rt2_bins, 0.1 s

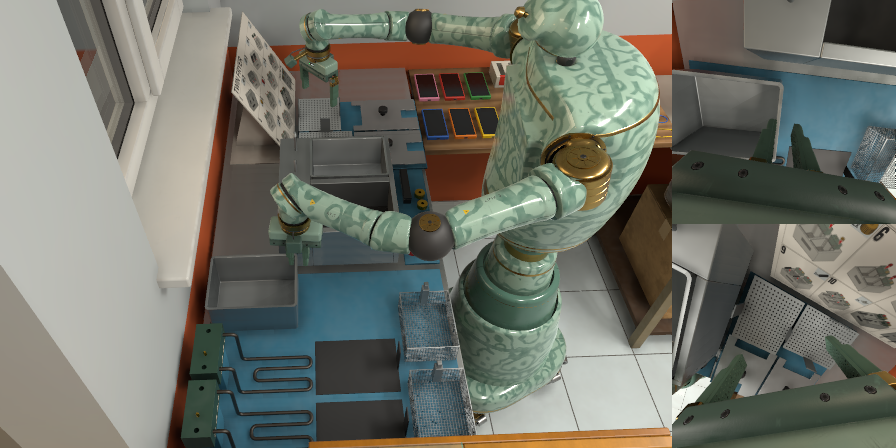R 587 -340 192, 0 0 -100, 70 -71 0, 110. L 609 237 155, 0 -1 -100, -100 5 0, 22. Base. Camera 490 1076 1226, 3 -66 -75, -100 -3 -1

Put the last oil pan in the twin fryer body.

0 128 128 128 128 128 128 0 130 132 127 129 128 134 205 128 128 128
